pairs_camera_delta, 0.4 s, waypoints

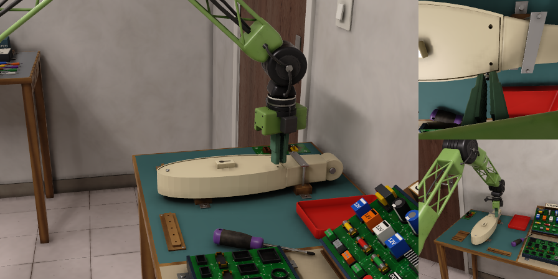R 161 58 1330, 0 93 36, 91 -15 40, 8. Base. Camera 1414, 0 -93 -36

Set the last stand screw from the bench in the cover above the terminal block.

position x=+3 y=+2 z=+15 rotation rx=+0.5 ry=-1.4 rz=-0.5 grip=-2 | base forward=+0 left=+0 turn_left=+0.0
